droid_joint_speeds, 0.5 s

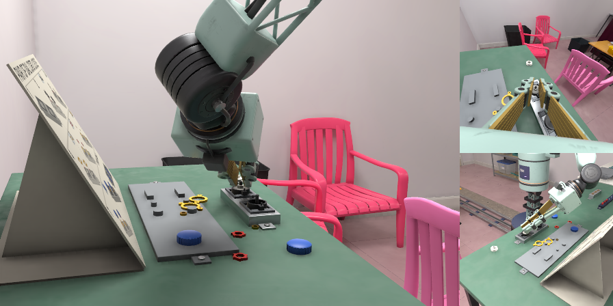R joints -56 69 69 112 -62 131, 817 667 57, 72 -41 -57, -50 -87 -1, 15. Torso joints 147. Camera -75 957 293, 94 -28 -21, -29 -96 2

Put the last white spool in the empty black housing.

[0.08, -0.14, 0.16, -0.17, 0.20, -0.07, 0.91, 0.000]
